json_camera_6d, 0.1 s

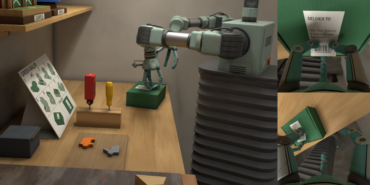R 147 -163 2075, -29 95 8, 89 24 38, 108, tips 0 -62 147, 53 31 147, -54 31 147. L 73 -37 1936, 9 97 24, -25 -21 95, 33, tips 0 24 146, 21 -11 145, -23 -14 147. Base. Camera 1438, 5 -96 -27
{"right": {"position": [0.147, -0.163, 2.075], "rotation": [-0.344, -0.184, 0.921, 0.893, 0.240, 0.381], "gripper": 0.108, "thumb": [0.000, -0.062, 0.147], "index": [0.053, 0.031, 0.147], "middle": [-0.054, 0.031, 0.147]}, "left": {"position": [0.073, -0.037, 1.936], "rotation": [-0.965, 0.140, -0.221, -0.247, -0.209, 0.946], "gripper": 0.033, "thumb": [0.000, 0.024, 0.146], "index": [0.021, -0.011, 0.145], "middle": [-0.023, -0.014, 0.147]}, "base": [0.000, 0.000, 0.000]}

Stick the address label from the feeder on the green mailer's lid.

{"right": {"position": [0.148, -0.163, 2.075], "rotation": [-0.344, -0.183, 0.921, 0.893, 0.240, 0.381], "gripper": 0.109, "thumb": [0.000, -0.062, 0.147], "index": [0.054, 0.031, 0.147], "middle": [-0.054, 0.031, 0.147]}, "left": {"position": [0.075, -0.035, 1.934], "rotation": [-0.965, 0.140, -0.222, -0.248, -0.207, 0.946], "gripper": 0.050, "thumb": [0.000, 0.031, 0.147], "index": [0.034, -0.021, 0.148], "middle": [-0.028, -0.016, 0.148]}, "base": [0.000, 0.000, 0.000]}
